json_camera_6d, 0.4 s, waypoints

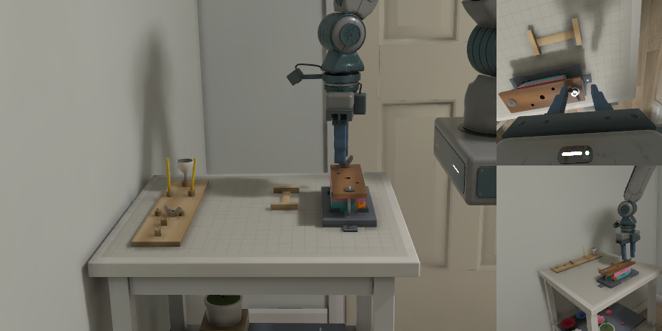R 175 -23 1344, 3 96 26, 20 -26 94, 44. Base. Camera 1242, -4 -96 -26
{"arm": {"position": [0.175, -0.023, 1.344], "rotation": [-0.979, -0.022, 0.204, 0.202, -0.261, 0.944], "gripper": 0.044}, "base": [0.000, 0.000, 0.000]}

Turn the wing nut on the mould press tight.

{"arm": {"position": [0.167, -0.026, 1.356], "rotation": [-0.977, -0.031, 0.210, 0.211, -0.261, 0.942], "gripper": 0.044}, "base": [0.000, 0.000, 0.000]}
